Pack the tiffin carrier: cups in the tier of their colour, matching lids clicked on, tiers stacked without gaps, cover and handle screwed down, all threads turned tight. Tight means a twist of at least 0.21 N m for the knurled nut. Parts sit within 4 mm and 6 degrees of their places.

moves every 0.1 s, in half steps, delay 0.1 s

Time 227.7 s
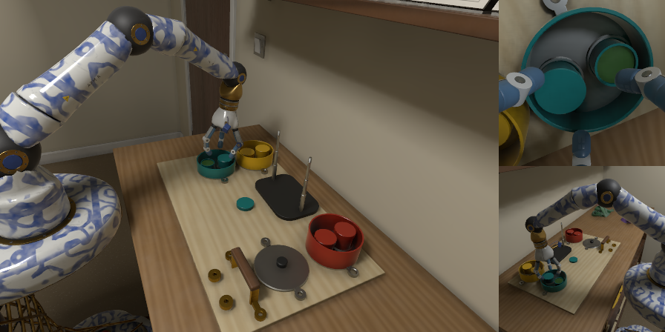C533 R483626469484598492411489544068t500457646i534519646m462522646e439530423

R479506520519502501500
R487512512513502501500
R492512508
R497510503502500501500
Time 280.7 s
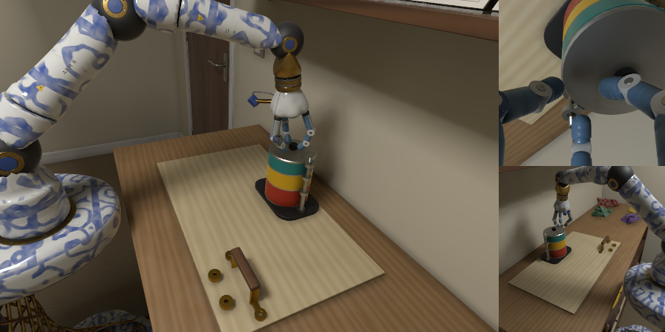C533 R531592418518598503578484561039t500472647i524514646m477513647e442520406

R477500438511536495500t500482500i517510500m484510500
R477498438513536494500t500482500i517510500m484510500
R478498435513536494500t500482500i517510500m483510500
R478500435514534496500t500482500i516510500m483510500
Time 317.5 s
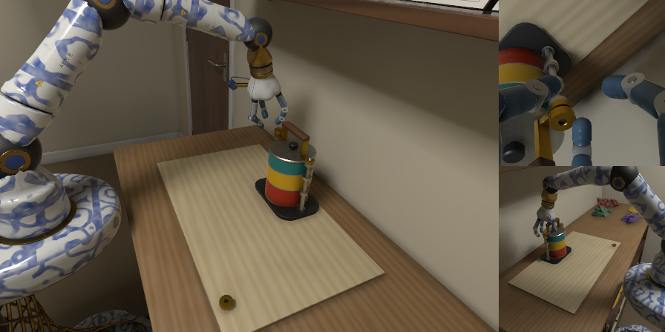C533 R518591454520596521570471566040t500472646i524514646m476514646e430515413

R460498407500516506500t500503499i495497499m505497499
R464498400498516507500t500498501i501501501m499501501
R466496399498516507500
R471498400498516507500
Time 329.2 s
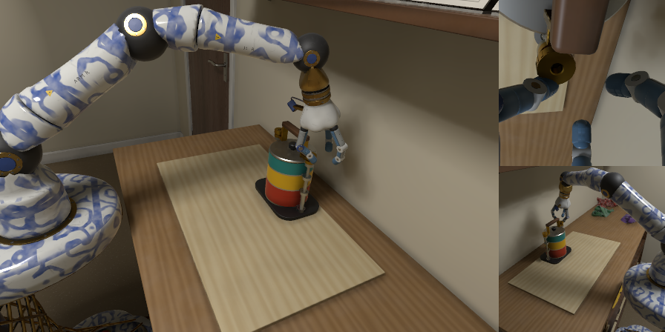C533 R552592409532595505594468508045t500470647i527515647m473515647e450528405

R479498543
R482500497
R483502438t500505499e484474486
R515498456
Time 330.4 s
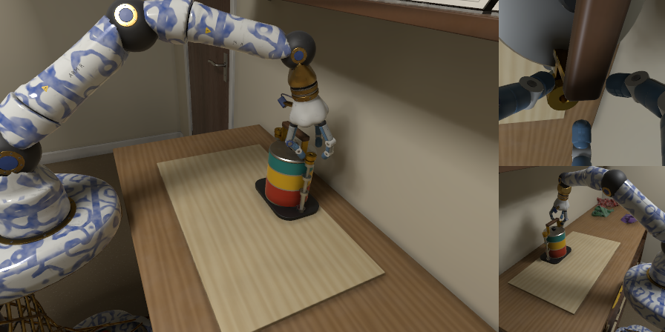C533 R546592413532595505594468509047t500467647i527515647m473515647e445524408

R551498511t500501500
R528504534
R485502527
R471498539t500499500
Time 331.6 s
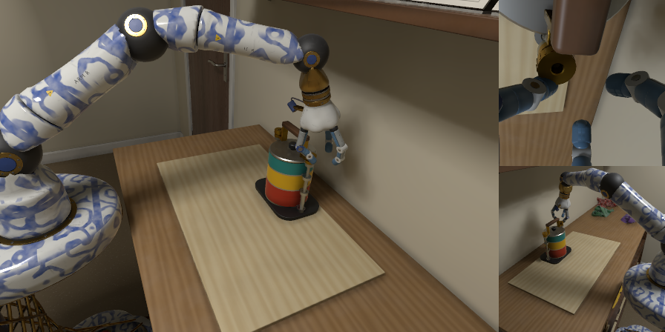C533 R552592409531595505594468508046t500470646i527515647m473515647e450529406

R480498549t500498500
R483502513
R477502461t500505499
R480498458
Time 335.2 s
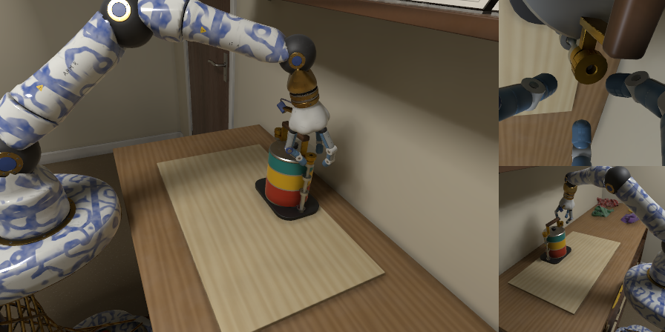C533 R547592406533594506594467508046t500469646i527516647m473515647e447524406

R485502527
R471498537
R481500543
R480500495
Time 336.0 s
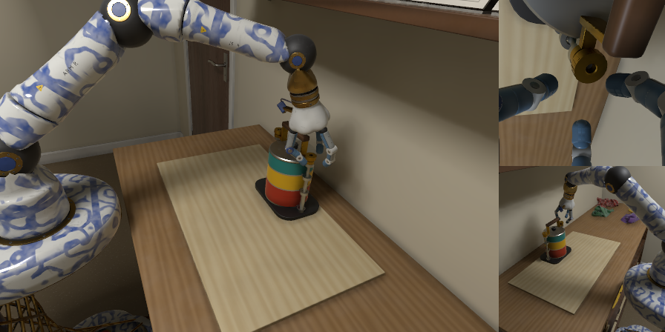C533 R547592406533594506594467508046t500469646i527516647m473515647e447524406

R483502528t500499500
R469496538
R479498543
R481500497
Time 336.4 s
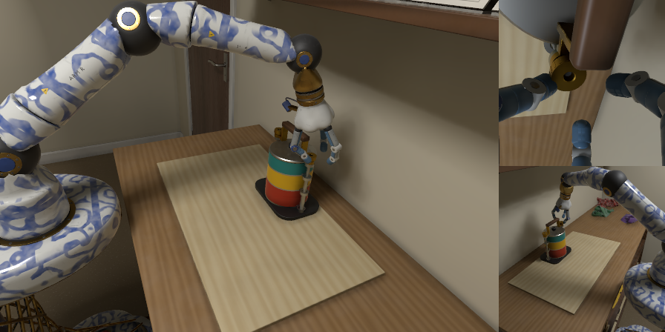C533 R548592411532595505594468508048t500466647i527516647m473515647e448526407

R482502441t500504500e484474486
R515498456
R552500509t500501500
R529504531
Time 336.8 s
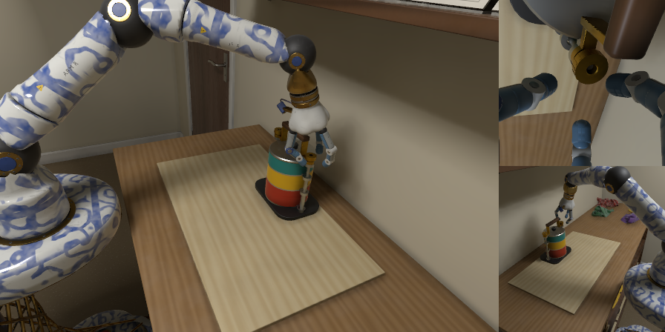C533 R547592406533594506594467508046t500469647i527516647m473515647e446524406

R484502525
R469496538
R481498545
R483500507
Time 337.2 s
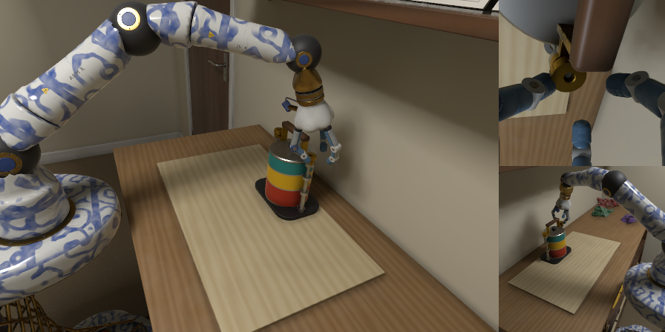C533 R548593411532595505594468508048t500466647i527516647m473515647e447526408

R476502459t500505499
R480500458
Rt500501500
hold
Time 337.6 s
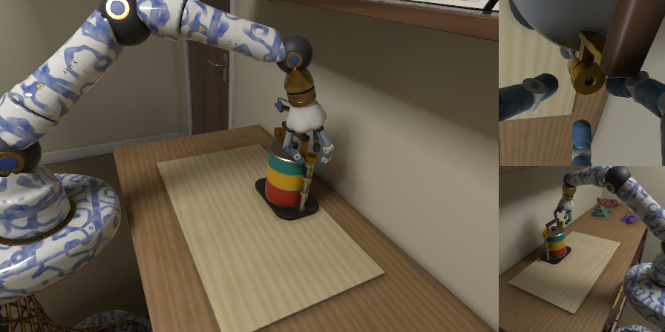C533 R544593408533594506594467508046t500470647i527516647m473515647e444522407

Rt500499500
hold
hold
R536498505
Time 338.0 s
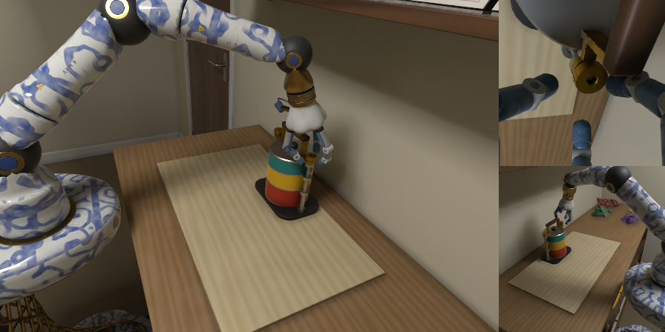C533 R544593408532595506594467508046t500469647i527516647m473515647e444522407

R562496508
R531502514
R484500523
R471496537t500501500
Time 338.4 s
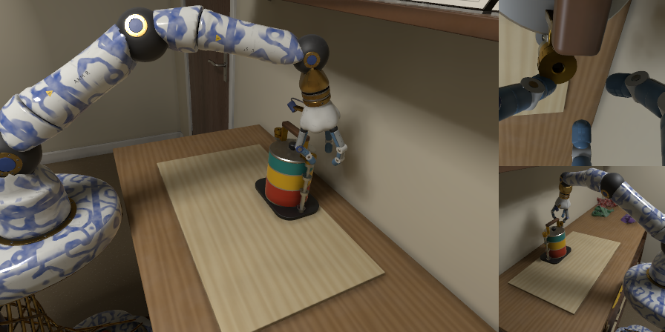C533 R552593409531595505595468508047t500468647i527516647m473515647e451529406

R481498543
R481500493502500499500t500504499e480480503
R481502439t500505499e483472484
R516498458e518508483
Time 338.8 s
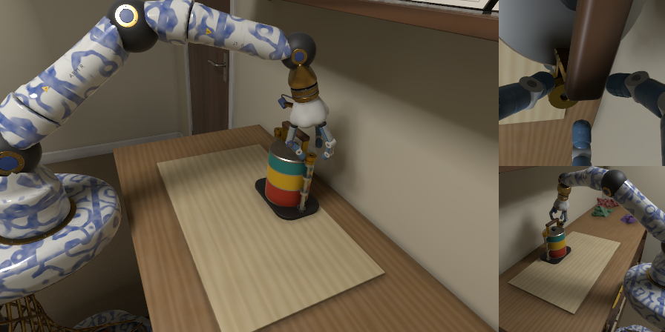C533 R546593413532595506594468509047t500468647i527516647m473515647e445525408

R552498509t500501500
R529504531t500499500
R485502527t500499500
R469498538
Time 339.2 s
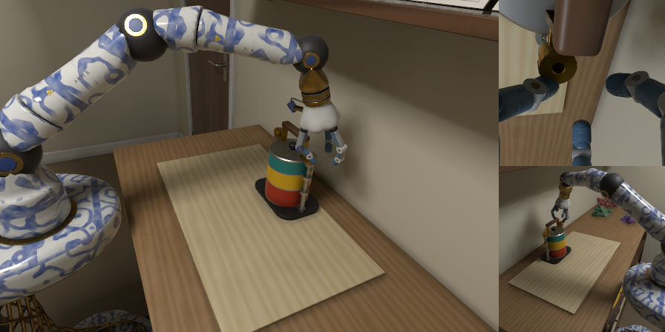C533 R552593409532595505594468508045t500470646i527516647m473515647e450529406

R479500543
R481500493t500502500
R483500438t500503500
R517498456t500502500
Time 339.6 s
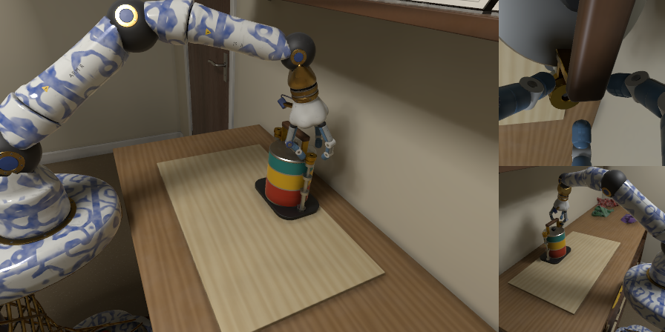C533 R546593413532595506594467509047t500468647i527516647m473515647e445525408

R551500511t500501500
R530504533
R483502528
R468496536
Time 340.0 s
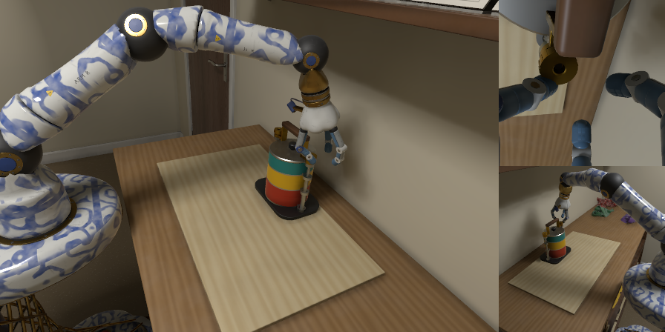C533 R552593409532595505594468509046t500469647i527516647m473515647e450529406

R480498541
R481502493t500502499
R481502439t500503499e486474485
R515498456e517508485
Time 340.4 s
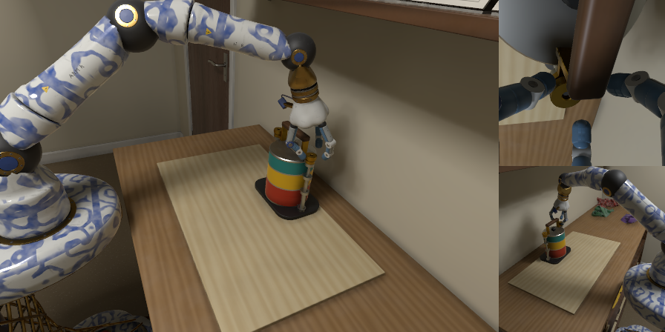C533 R547593413532595506594467509047t500468647i527516647m473515647e445524408

R552498509e547548491
R529504531e526532505
R485502527
R468496536
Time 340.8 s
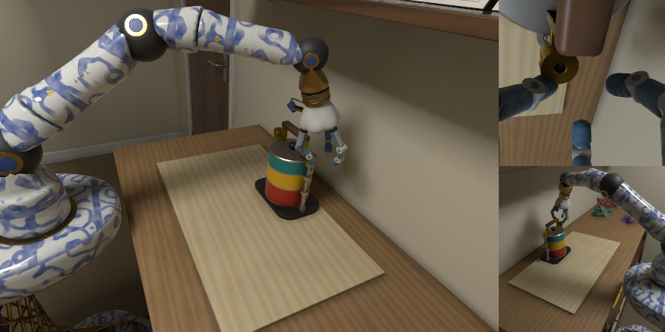C533 R552593410532595505594468508046t500469646i527516647m473515647e450529406

R480498539
R481500491
R481500439
R517498456
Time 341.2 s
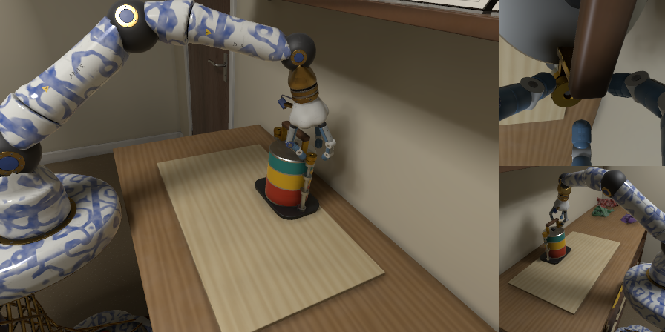C533 R546593413532594506594467509047t500468647i527516647m473515647e445525408

R552500509
R529504531
R483502528
R468496534
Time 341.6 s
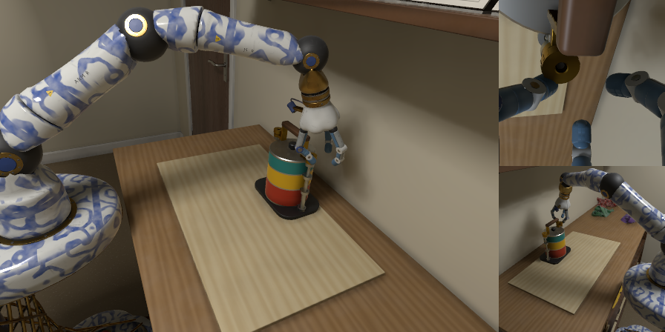C533 R552593410532595505594468508046t500469646i527516647m473515647e450529406

R479498537
R482500488t500501500
R481500439
R516498458e519510486
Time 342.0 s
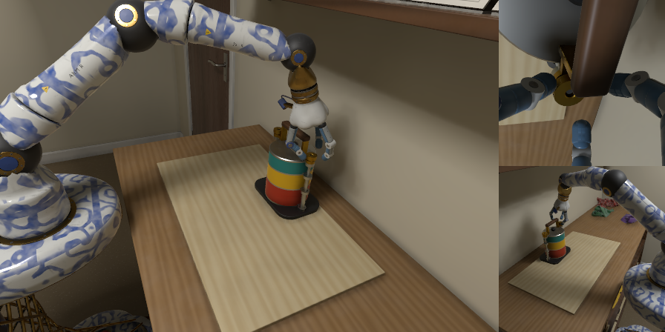C533 R547593412532594506594467509047t500468647i527516647m473515647e445524408

R553500510
R530504533
R484502525
R470496533
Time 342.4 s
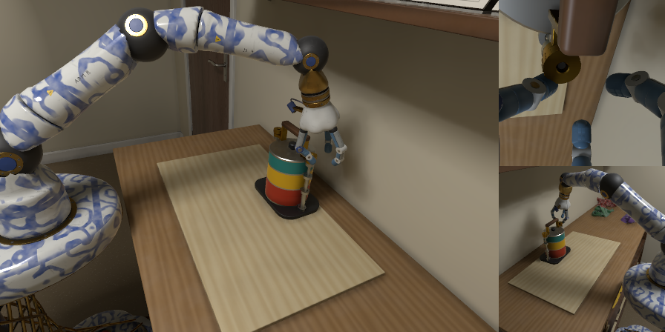C533 R552593410532595505594468508046t500469647i527516647m473515647e450529406

R480498539
R482500501
R477500461
R481498460
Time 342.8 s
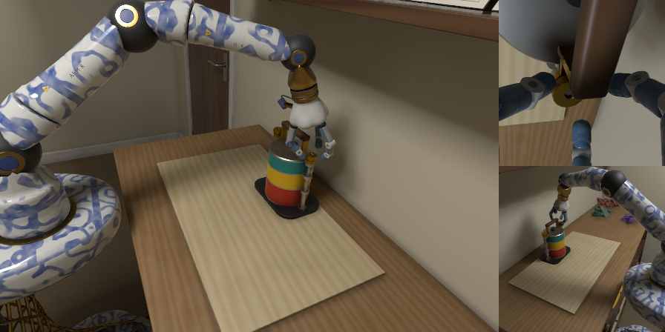C533 R547593414532594506594467509047t500468647i527516647m473515647e445525409

hold
hold
hold
R526500491501496502500
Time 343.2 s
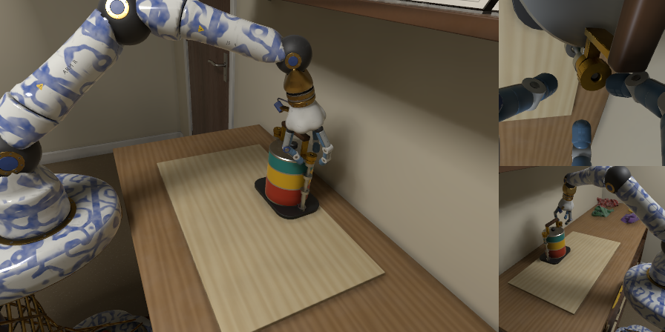C533 R544593409532594506594467508046t500469647i527516647m473515647e444522407

R553502488501494502500
R555504504500496500500
R534500526
R500498529
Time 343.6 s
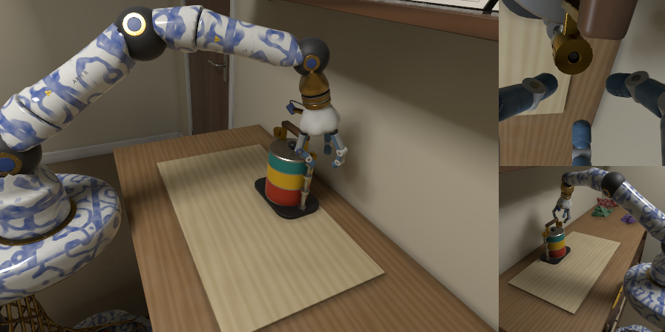C533 R553593408531595507594469511046t500469647i527516647m473515647e452529404

R472500520
R467498532
R470498543
R461500533t500496501
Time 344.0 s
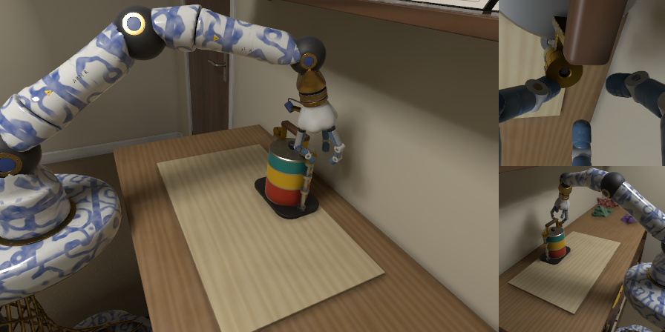C533 R551593411532595506594468511044t500472646i527516647m473515647e449528406

R454500513502500501500e461466515
R476498473
R506500461t500501500
R514502475
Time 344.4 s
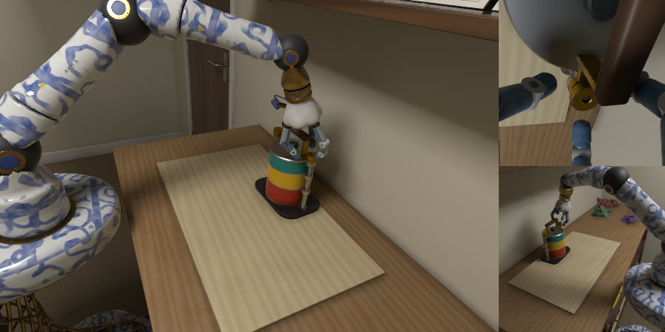C533 R543593413532594507594467512047t500468647i527516647m473515647e443522409

hold
hold
hold
R505506511498490517500t500504500i498498500m503499500
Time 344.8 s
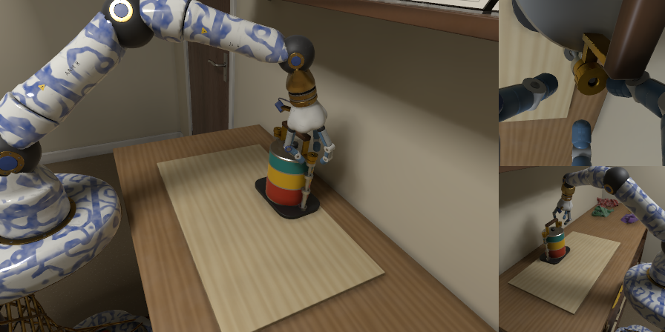C533 R545593410531595507594468511047t500469647i527516647m473515647e445523407

R508512523497480534500t500505500i496497500m505498500
R511516524496480538500i496498500
R504510514498488523500t500504499i495498499m505497499
R497504503500494508500t500501500i498499500m501499500
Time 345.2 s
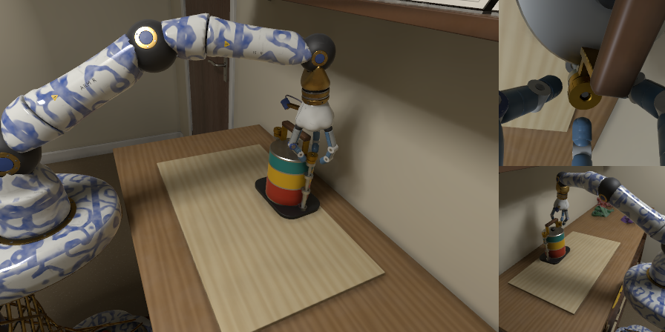C533 R546595414512599507597487522039t500473647i524514647m477514647e457537403

R496500501
Rt500499500
Rt500503500i498499500m502499500
R501498502t500509500i493496500m507496500
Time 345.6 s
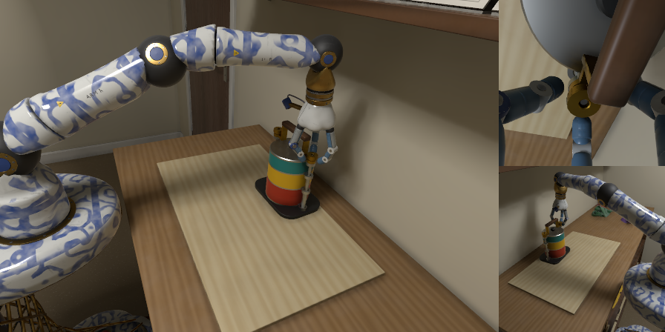C533 R546596414508599507596490525035t500474647i522513647m478513647e460540401

R501500504t500512500i490494500m510494500
R501500502501500502500t500506500i494497500m505497500
R500500500501502502500t500507497i492496496m508495496
R501502502500514500500t500515491i482489488m519489488
